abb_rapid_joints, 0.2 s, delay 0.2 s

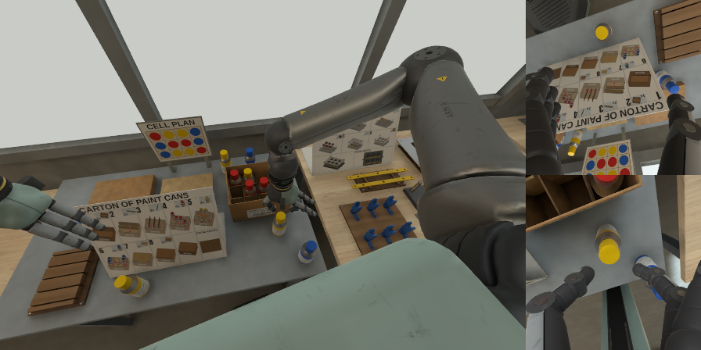R joints 98 38 -119 122 -71 -6 -75, 403 -197 198, -3 -7 -100, -40 -91 8, 45, tips 0 -32 145, 23 100 131, 0 31 146, -23 103 129. L joints 135 60 -131 121 -80 19 24, 439 340 375, -1 0 -100, 50 86 -1, 126, tips 0 76 145, 23 -74 147, 0 -74 147, -23 -74 147. Torso joints 863. Base. Camera 125 -25 802, 57 -21 -79, -34 -94 0
T_ROB_R: MoveAbsJ [98.1,37.7,-118.7,122.1,-70.8,-5.7,-74.7], vmax, fine, tool0;
T_ROB_R: g_MoveTo 45.1;
T_ROB_R: Set_thumb [0.0,-32.0,144.7];
T_ROB_R: Set_index [23.0,100.4,131.2];
T_ROB_R: Set_middle [0.0,30.8,146.4];
T_ROB_R: Set_ring [-23.0,102.5,129.2];
T_ROB_L: MoveAbsJ [135.3,59.8,-130.6,120.6,-79.7,18.7,24.4], vmax, fine, tool0;
T_ROB_L: g_MoveTo 126.1;
T_ROB_L: Set_thumb [0.0,75.7,144.9];
T_ROB_L: Set_index [23.0,-74.0,146.5];
T_ROB_L: Set_middle [0.0,-74.0,146.5];
T_ROB_L: Set_ring [-23.0,-74.0,146.5];
Set_torso [862.9];
Set_base [0.0,0.0,0.0];

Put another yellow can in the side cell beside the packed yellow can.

T_ROB_R: MoveAbsJ [96.2,37.0,-119.3,120.5,-69.8,-7.1,-75.6], vmax, fine, tool0;
T_ROB_R: g_MoveTo 42.4;
T_ROB_R: Set_thumb [0.0,-30.0,144.2];
T_ROB_R: Set_index [23.0,102.1,129.5];
T_ROB_R: Set_middle [0.0,27.8,145.9];
T_ROB_R: Set_ring [-23.0,102.3,130.0];
Set_base [0.0,-0.1,0.0];
